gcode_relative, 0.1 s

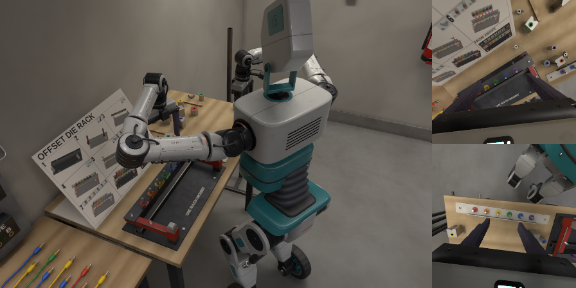R 365 -91 144, 0 2 -100, -45 89 1, 80. L 335 335 193, 0 0 -100, 11 -99 0, 128. Base. Camera -612 769 1004, 63 -46 -63, -60 -80 -1

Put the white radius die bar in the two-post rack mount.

T1 G91 G1 X-0.2 Y0.0 Z-2.4
